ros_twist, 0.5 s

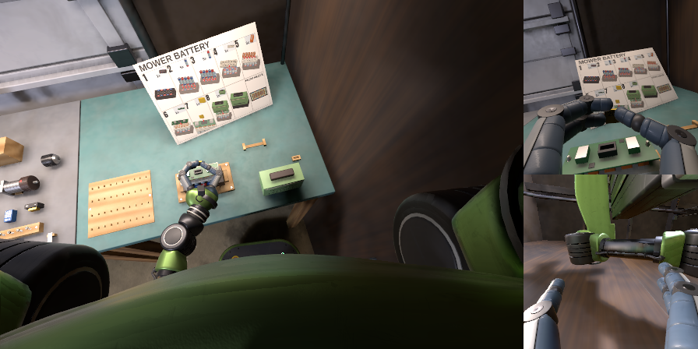R -2 -226 1158, -13 -2 99, -99 3 -13, 126, tips 0 -75 146, 12 74 147, -12 74 147. L 409 148 1024, 100 6 6, 8 -96 -27, 6, tips 0 13 129, 12 -6 129, -12 -13 130. Base. Head -7 68. Camera 85 -7 1677, 37 -4 -93, -12 -99 0

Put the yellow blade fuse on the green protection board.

right_twist: {linear: {x: 0.000, y: 0.000, z: 0.000}, angular: {x: 0.00, y: 0.00, z: 0.00}}
right_gripper: {position: 0.126}
right_thumb: {thumb_x: 0.000, thumb_y: 0.000, thumb_z: 0.000}
right_index: {index_x: 0.000, index_y: 0.000, index_z: 0.000}
right_middle: {middle_x: 0.000, middle_y: 0.000, middle_z: 0.000}
left_twist: {linear: {x: 0.000, y: 0.000, z: 0.000}, angular: {x: 0.00, y: 0.00, z: 0.00}}
left_gripper: {position: 0.002}
left_thumb: {thumb_x: 0.000, thumb_y: 0.000, thumb_z: 0.000}
left_index: {index_x: 0.000, index_y: 0.000, index_z: 0.000}
left_middle: {middle_x: 0.000, middle_y: 0.000, middle_z: 0.000}
cmd_vel: {linear: {x: -0.004, y: 0.000}, angular: {z: 0.097}}
head: {pan: 0.00, tilt: 0.00}
